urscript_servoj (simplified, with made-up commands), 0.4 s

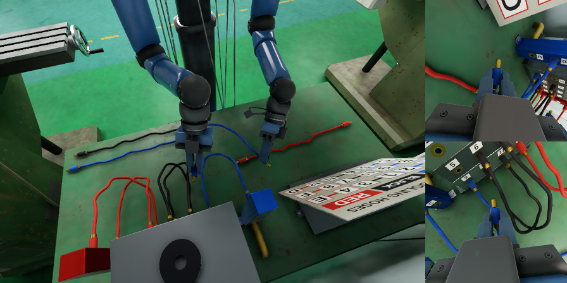R joints -17 -2 114 -20 -88 38, 503 -167 151, 47 -22 -86, -42 -91 0, 15. L joints -12 -9 101 20 -51 45, 506 67 74, 59 -40 -70, 41 -60 69, 16. Torso joints 806. Base. Camera 723 -162 667, -48 12 -87, 29 96 -4
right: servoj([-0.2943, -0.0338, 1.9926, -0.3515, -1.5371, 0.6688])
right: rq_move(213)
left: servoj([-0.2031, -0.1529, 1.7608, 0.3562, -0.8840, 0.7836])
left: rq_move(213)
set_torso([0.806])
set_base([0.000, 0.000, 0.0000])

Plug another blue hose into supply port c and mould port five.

right: servoj([-0.2106, 0.0648, 1.8440, -0.1947, -1.4101, 0.3762])
right: rq_move(254)
left: servoj([-0.1701, 0.0266, 1.4544, 0.8216, -0.7956, 0.2585])
left: rq_move(254)
set_base([0.000, 0.000, -0.0001])
